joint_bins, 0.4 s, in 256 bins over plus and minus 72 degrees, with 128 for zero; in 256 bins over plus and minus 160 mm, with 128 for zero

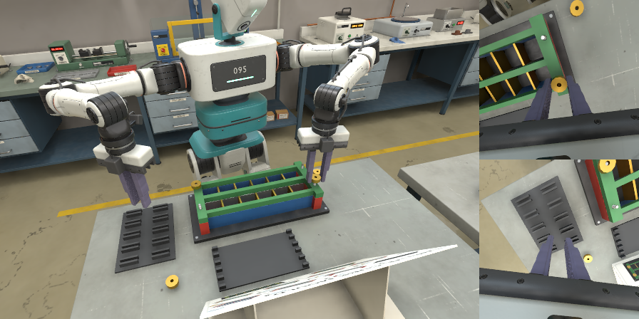R joints 107 77 -96 106 -84 98 -108, 408 -410 982, 1 0 -100, 68 73 1, 23. L joints 103 23 -104 88 103 -81 42, 491 90 934, 0 0 -100, 35 94 0, 30. Torso joints 345. Base. Camera 976 -356 1464, -75 31 -59, 41 91 -4

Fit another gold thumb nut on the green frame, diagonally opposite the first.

128 128 128 128 128 128 128 46 126 128 127 128 126 130 128 0 128 128 128 128
